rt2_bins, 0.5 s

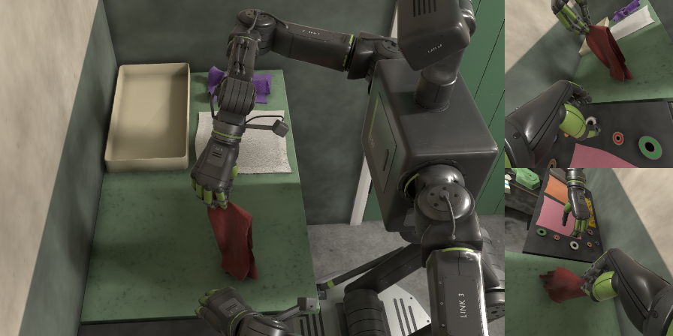R 434 79 1073, 2 0 -100, 47 88 1, 1, tips 15 33 124, 22 49 125, 3 49 126, -12 47 122, -27 49 109. L 427 299 982, 8 -15 -99, -50 85 -17, 50, tips 15 -14 125, 21 -79 126, 4 -80 126, -12 -80 122, -28 -81 110. Base. Camera 415 799 1959, -4 -67 -74, -100 6 0

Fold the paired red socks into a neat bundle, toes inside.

0 131 123 104 171 106 126 255 128 128 128 128 128 128 128 128 128 128 128 128 128 128 128 128 128 128 128 128 128 121 128 128 128 128 128 128 128 128 128 128 128 128 128 128 128 128 128 128
